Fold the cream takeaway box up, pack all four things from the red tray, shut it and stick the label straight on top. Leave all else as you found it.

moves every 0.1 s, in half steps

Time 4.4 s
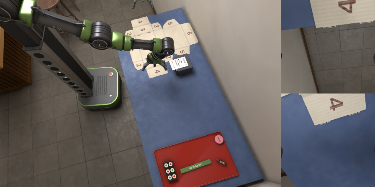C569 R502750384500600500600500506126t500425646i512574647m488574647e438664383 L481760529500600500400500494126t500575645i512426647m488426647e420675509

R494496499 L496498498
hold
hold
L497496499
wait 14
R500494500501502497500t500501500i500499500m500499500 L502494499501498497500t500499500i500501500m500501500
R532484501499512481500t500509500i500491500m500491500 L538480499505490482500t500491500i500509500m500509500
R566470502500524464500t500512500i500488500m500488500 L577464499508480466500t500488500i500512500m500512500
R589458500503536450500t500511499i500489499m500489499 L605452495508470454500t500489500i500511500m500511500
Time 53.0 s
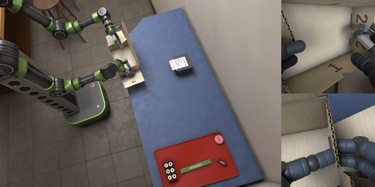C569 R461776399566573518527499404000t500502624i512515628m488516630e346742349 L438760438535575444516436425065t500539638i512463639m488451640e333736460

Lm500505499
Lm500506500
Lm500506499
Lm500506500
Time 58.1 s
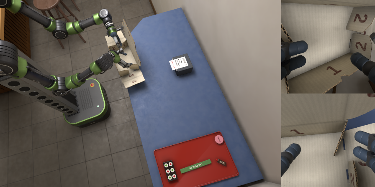C569 R456754402558577525539501408075t500451646i512545647m488543645e352742351 L440762436533576444520437425058t500539638i512465638m488463639e335735460

R504474365501496504500
R502476362501496504500t500501500 Li500456496
R495478364502498503500
R474492371502500499500 Lm500497500
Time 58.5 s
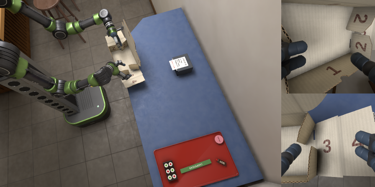C569 R455749378556578528541503409076t500453646i512546647m488546646e353742347 L440762436533576444520437425058t500539638i512465637m488463639e335736460

R450510382500502493500
R432530394500506486500
R429548405499508481500
R453576423500508478500
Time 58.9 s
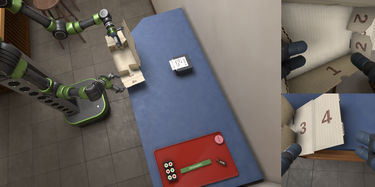C569 R445753358562573527539502408075t500453646i512546647m488546646e340743347 L440762435533576445520437425059t500539638i512465637m488462639e335736460

R483600439499508477500
R508616451499510477500 Lm500497500
R515616458498510479500
R513582472498508487500 Li500457496
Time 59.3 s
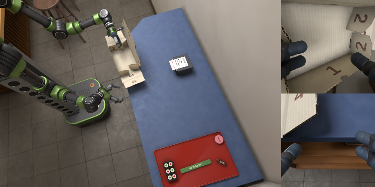C569 R444771347573563524534497406075t500453646i512546647m488546646e330743350 L440762435533576444520437425059t500539638i512465637m488462639e335736460

R507542488
hold
Lm500497500
hold
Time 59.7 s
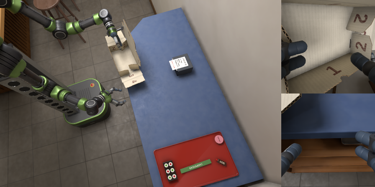C569 R445776345576561523532495405075t500453646i512546647m488546646e329742351 L440762435533576445520437425059t500539638i512465637m488462639e335736460

hold
hold
R502500506
R503500508
Lm500496501
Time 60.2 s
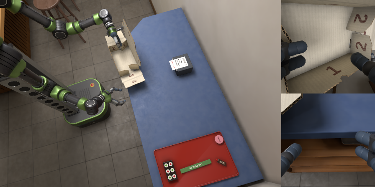C569 R445776345576561522532495405075t500453646i512546647m488546646e329742351 L440762435533576445520437425059t500539638i512465637m488462639e335736460

hold
hold
L499520503495500503500
L500508500498500501500
R502500503499500498500 L500506500i500459496
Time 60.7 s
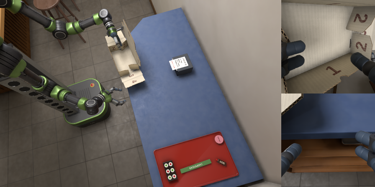C569 R445776346576561522532495405075t500453646i512546647m488546646e329742351 L440761435533577445520438425061t500539638i512463638m488460639e335736459

Li500464496m500499500
Li500471497m500501500
Li500475498m500503499
L498516504i500478499
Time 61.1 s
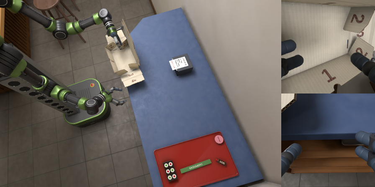C569 R445776346576561522532495405075t500453646i512546647m488546646e329742351 L441760435533577446520438424067t500539638i512451638m488460639e335736459

Li500480500
Li500482501m500501500
L498518504i500484502
L498526504492500503500i500486502
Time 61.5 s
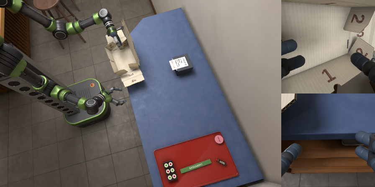C569 R445776346576561522532495405075t500453646i512546647m488546646e329742351 L440760435533577446520438424065t500539638i512452639m488462639e335736459

L496532505491500504500i500487502
L497534502i500488502
Li500487501
Li500486501
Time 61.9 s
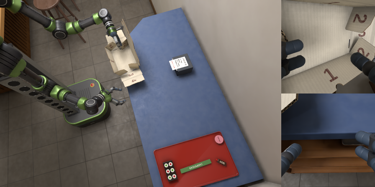C569 R445776346576561522532495405075t500453646i512546647m488546646e329742351 L440761436533577445521438425061t500539638i512460640m488462639e335736460

hold
Li500484501
hold
L500518500
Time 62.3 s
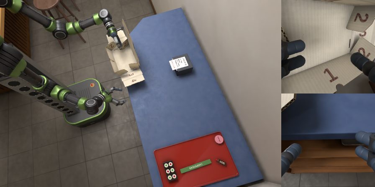C569 R445776346576561522532495405075t500453646i512546647m488546646e329742351 L440762436533577445521437425060t500539638i512462640m488462639e335736459

R499488513498500501500t500505495i500493494m500493494
R497458538494502506500t500511487i500488486m500487486
R493428565491504508500t500513484i500488485m500487485
R492410582491506508500t500512489i500490490m500489491
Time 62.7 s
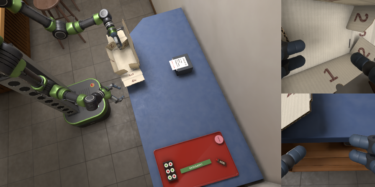C569 R444770351575564520531493405052t500464635i512533635m488533634e327742351 L440762436533577445521437425060t500539638i512462640m488462639e335736460

R495410590493508507500t500511495i500491496m500491497 Li500484501
R500418597496508508500t500502499i500499499m500499499
R508430603498508511500t500502499i500498499m500498499
R520448612501508516500t500504498i500497499m500497499
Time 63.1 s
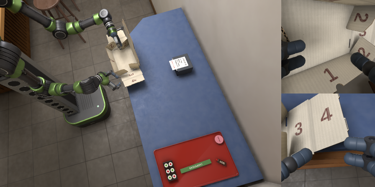C569 R444755367572568513526491404039t500471630i512528631m488528631e327742348 L440762436533577445521437425060t500539638i512462640m488462639e335736460

R532470616503508519500t500512495i500492497m500491497
R540494618505512526500t500501500i500499500m500499500 Li500484500
R548514615506514530500t500505499i500496499m500496499
R553526611503518534500t500496502i500501501m500502501
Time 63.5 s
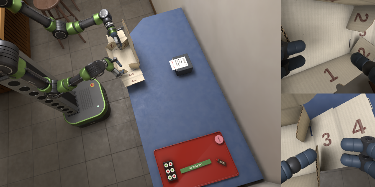C569 R450753388562578510520496402029t500477628i512523629m488523630e342743348 L440762436533577445521437425060t500539638i512463639m488462639e335736459

R551538601502518532500m500501501 Li500483501
R544548581502516525500i500501501
R534558554501512516500t500499501
R524564529
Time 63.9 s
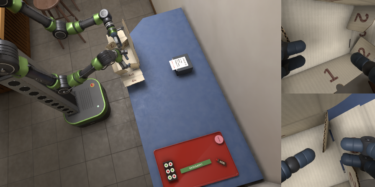C569 R458761403549587505511499401031t500475629i512524630m488523631e356741354 L440762436533577445522437425060t500539638i512463638m488462639e335736459

R518566512 Li500482502
R514568503501500502500
R513558501
R507538500 Li500482502
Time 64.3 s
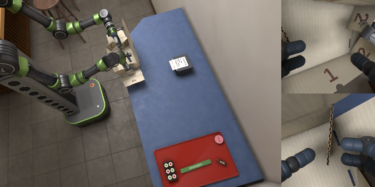C569 R461771404548588504510500400031t500475630i512524630m488524631e357740355 L440762436533577445521437425060t500539638i512463639m488462639e335736459

hold
Li500481502
Rt500505500i500495500m500495500
hold
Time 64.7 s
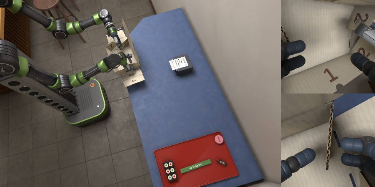C569 R461774404548588505510500400029t500476630i512523630m488523631e357741354 L440762436533577445521437425060t500539638i512462639m488462639e335736460

Rt500505500m500495500
Rt500505500i500495500m500495500
Rt500505500i500495500m500495500
Rt500505500m500495500
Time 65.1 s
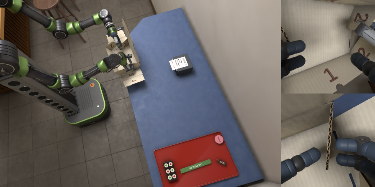C569 R461774404548588505510500400016t500483630i512517630m488516631e357741354 L440762436533577445521437425060t500539638i512462639m488462639e335736459

Rt500505500i500495500m500495500 Li500481502
Rt500505500i500495500m500495500
Rt500505500i500495500m500495500
Rt500505500i500495500m500495500
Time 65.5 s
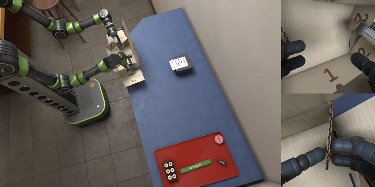C569 R461774404548588505510500400005t500489630i512511630m488511631e357741354 L440762436533577445521437425060t500539638i512462639m488462639e335736459

Rt500505500i500495500m500495500
Rt500501500i500501500m500495500
Rt500505496i500496497m500497498
Rt500511491i500491494m500493495
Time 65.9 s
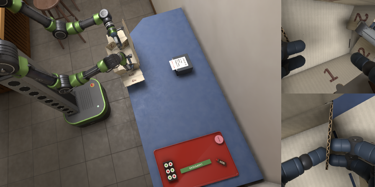C569 R461774404548588505510500400000t500492629i512510630m488507631e357741354 L440762436533577445521437425060t500539638i512462639m488462639e335736459

Rt500516487i500487492m500489492 Li500481502
hold
Rt500515489i500486493
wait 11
R500498500502496499500 L499518503
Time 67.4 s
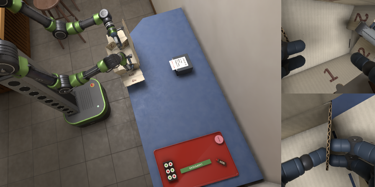C569 R461774404548588504509500400000t500493628i512510630m488507630e357741354 L440762436533577445522437425060t500539638i512462639m488462639e335736459

R501498497501492497500 L500518507494504502500
R500498493501486494500 L499518513494506502500i500481501
R499498488501482494500 L499516517496508501500
R500498486503480493500 L501516523494508499500
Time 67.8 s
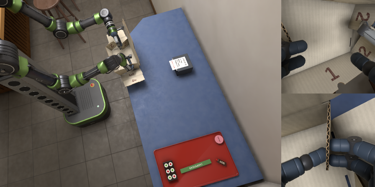C569 R462774403550586508516500401000t500493628i512509630m488507630e356741354 L440763437531577444520437425059t500539638i512465639m488462639e336735460

R502498482503480493500 L502516525496508501500i500477501
R503500483503480493500 L502516525496508501500
R503500483503480493500 L504516524496508501500
R503498486503484493500 L504514521496508501500i500476500
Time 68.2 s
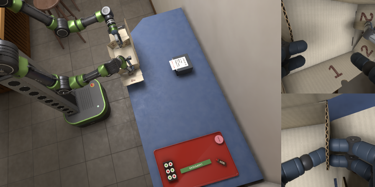C569 R462774400552584515527500404000t500493628i512508631m488507630e356741352 L440763441529576442517437424059t500539638i512464639m488462639e339734462

R502500489501488494500 L504514517i500476500
R500506493 L502514511i500475500
R497512495
R493518497 Li500476500
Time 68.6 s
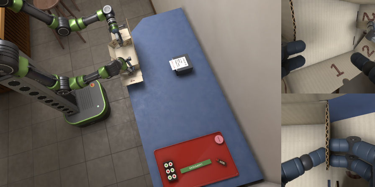C569 R463774399553583517532500405000t500492628i512508631m488507630e356741352 L441763443528576441515436424060t500539638i512463639m488462639e340733464

R492524496t500514490i500488491 L501508502
R492526496 L500490500
Rt500515488i500488492 L498470501
L497450502i500479500
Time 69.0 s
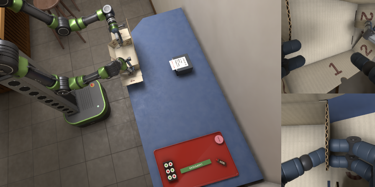C569 R463775399554582518532500405000t500492628i512508630m488507629e355741352 L441761443527576441515436425065t500539638i512453640m488462639e341733464

L489440502499500498500i500486499
R491522497 L467444501502500492500i500489499
Rt500514491i500488493 L445458501504500488500i500491499
L450476504503500491500i500492498
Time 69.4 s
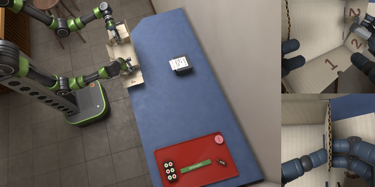C569 R462775399554582518532500405000t500494626i512508629m488506629e355741352 L437753441529574440512434425064t500539638i512455641m488462639e336735462

L471486507i500492498
Li500504499
Li500512499
Li500513499
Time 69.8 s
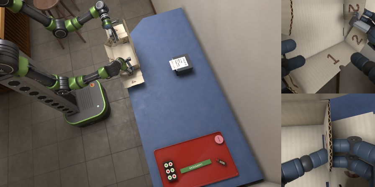C569 R462775399554583518532500405000t500494625i512509629m488507629e355741352 L433751443531574440511435425065t500539638i512453639m488462639e333736462

L499500498
hold
L497500499
hold
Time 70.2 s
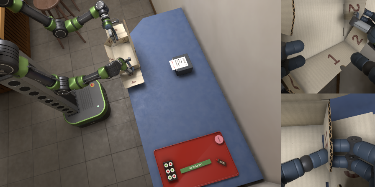C569 R462775399554582518532500405000t500494625i512509629m488507629e355741352 L433751442531574441511435425061t500539638i512461639m488462639e333736462

hold
R494518499 L499500498
R493516500
R492514503501502502500
R492514506501504502500
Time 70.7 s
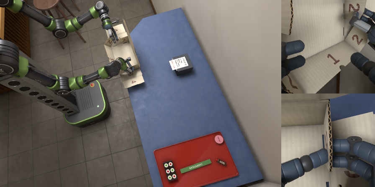C569 R462775399554583518531500405000t500494625i512509629m488507629e355741352 L433751442531574441511435425061t500539638i512461639m488462639e333736462

R491514508501506502500
R491514508
R491514508500504500500
R490516507500504500500
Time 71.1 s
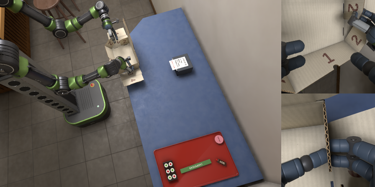C569 R462775401554583516529500404000t500494626i512508629m488508629e354741352 L433751442531574441511435425061t500539638i512461639m488462639e333736462

R490516507501506502500
R491518508t500513492i500489494m500486493
hold
hold
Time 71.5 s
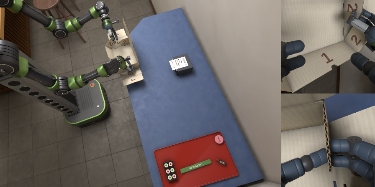C569 R461775402555583515526500403000t500494626i512509629m488509629e354741352 L433751442531574441511435425061t500539638i512461639m488462639e333736462

hold
R494518502 L474494537502494499500
L450494569502490499500
R493518500 L431508580501490497500
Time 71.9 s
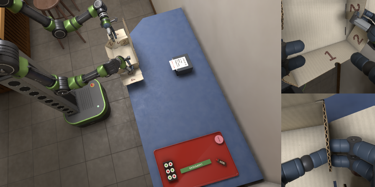C569 R461775402554583515526500403000t500494626i512509629m488509629e354741352 L429751447533575442513436424061t500539638i512461639m488462639e330737463

L432532564
L450562536500498500500
L471576507
L498562468
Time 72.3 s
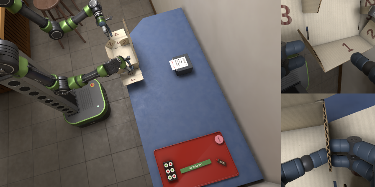C569 R461775402555583515526500403000t500494626i512509629m488509629e354741352 L420759456535574443514435425061t500539638i512461639m488462639e322740462

L515534437
L527512417
L528502416
L523500437
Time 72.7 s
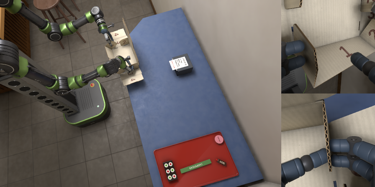C569 R461775402555583515526500403000t500494626i512508629m488509629e354741352 L424764443535574443514436425061t500539638i512461639m488462639e321740459

L513498465
L498494508
L491484540
L496458544
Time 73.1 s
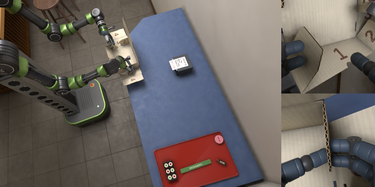C569 R461775402555583515526500403000t500494626i512508629m488509629e354741352 L424763442535574443514436425061t500539638i512461639m488461639e321740459

L506436527
L516438494
L518458473
L513478472
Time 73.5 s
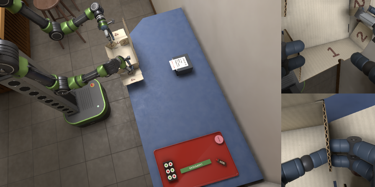C569 R461775402555583515526500403000t500494626i512508629m488509629e354741352 L426754444535574443514436425061t500539638i512461639m488461639e325739460

hold
hold
hold
hold
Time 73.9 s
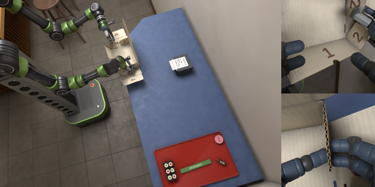C569 R461775402555583515526500403000t500494626i512508629m488509629e354741352 L427752442535574443514436425061t500539638i512461639m488461639e325739459

L497516499
L500530500498500501500
L513532506
L531526511
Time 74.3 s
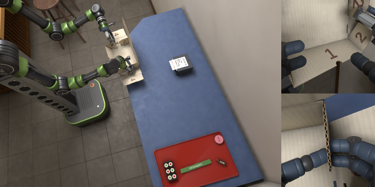C569 R461775402555583515526500403000t500494626i512508629m488509629e354741352 L428755442535574442514435425059t500539638i512461639m488465638e325739460

L541528511
L544532509m500495501
L541536507m500493501
L532536505m500492502
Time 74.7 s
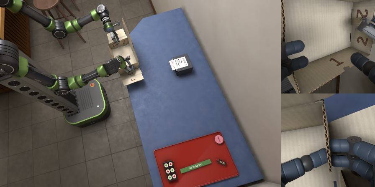C569 R461775402555583515526500403000t500494626i512508629m488509629e354741352 L435760444534574443514436425059t500539638i512461639m488466638e332736462

L520536501
L509534499m500492502
L502532496m500491502
Li500496502m500488502
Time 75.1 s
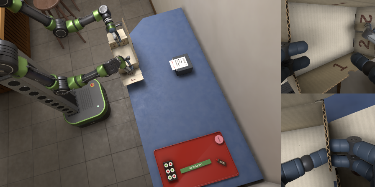C569 R461775402555582515526500404000t500494626i512508630m488509630e354741352 L438762445535575444515437424055t500539638i512466637m488469638e335735463

L501528494496502501500m500486502
Li500493503m500484502
Li500491503m500482502
L502526492i500490503m500481502
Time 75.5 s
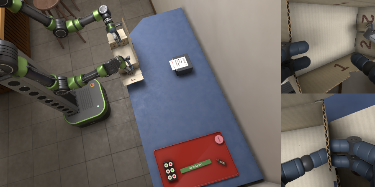C569 R461775402555582515526500404000t500494626i512508630m488509630e354741352 L438762445534576445515438423054t500539638i512467638m488469638e335735462

L504526488491502504500i500489503m500479502
L508526483488502508500i500489503m500479502
L510528479488502511500i500489503m500479502
R496518501t500510494i500491495m500490495 L511528476488502511500m500480502
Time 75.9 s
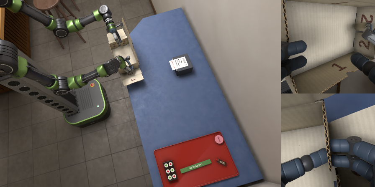C569 R461775402555582515526500403000t500494626i512508630m488509630e354741352 L438762444532577444518438424059t500539638i512463638m488463639e336735462

R498508501501500502500t500503498i500497498m500496498 L509530477488502508500i500490503m500482502
R499500503500498500500t500499500i500501500m500501500
R501498504t500498500i500502500m500502500 Lm500488501
R501496502t500497500i500503500m500503500 Li500491503
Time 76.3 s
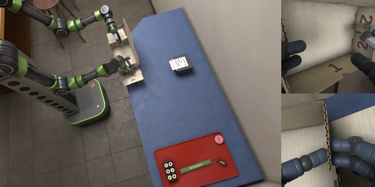C569 R461775402555582515527500404001t500492627i512510630m488510630e354741352 L440761442529578445520438424062t500539638i512464639m488456640e338734462

R498490501t500496500i500504500m500504500 Lm500492501
R497480499t500494501i500504500m500504500 Lm500494501
R489456495t500486502i500511500m500511500 Li500488501m500495500
R483430489t500494502i500504500m500504500 Lm500497501
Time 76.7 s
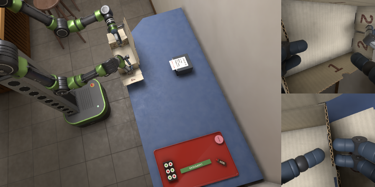C569 R460771402555582515527500404014t500485628i512516630m488516630e353741352 L440761442529578445520439424062t500539638i512465640m488456640e338734462

R479414476t500488502i500510501m500510501 Li500487501m500498501
R477412458502496499500t500484504i500516504m500515504 Li500486501m500499501
R481426428505492497500t500477515i500523515m500523515 Li500485500m500499501
R488442400507488496500t500480515i500517514m500517514 Lm500499501
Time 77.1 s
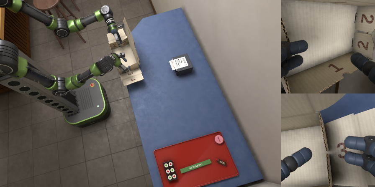C569 R456756395555581517529501404049t500466635i512533637m488533637e352742350 L440762442529578444520438424060t500539638i512466640m488459640e338734462

R488456381508486494500 Li500484500m500499500
R480466376507486493500t500494504i500505504m500506504 Li500483500
R458488384505492489500 Lm500499500
R437510395502498484500i500503501 Li500482501m500499501
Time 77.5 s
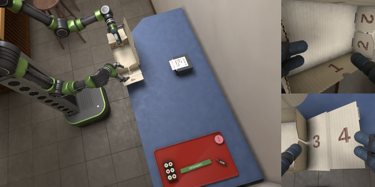C569 R452749374557578526537504407074t500453645i512545647m488545646e348742347 L440762442529578444519438424059t500539638i512465638m488460639e338734462

R426534407501504483500 Li500481501
R433552417498506479500 Lm500500501
R461578430498508479500 Li500480501
R489598445498508479500 Li500479501m500496501
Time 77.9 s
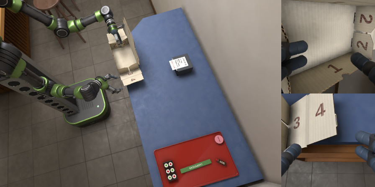C569 R440757358567570524534500406076t500453645i512546647m488546647e330743349 L440762441529577444519438424057t500539638i512465638m488464639e338734462

R509612456500510478500 Li500478501
R515610461498510479500 Lm500495501
R511578473 Li500477501m500494500
R506540487498504494500 Li500476501
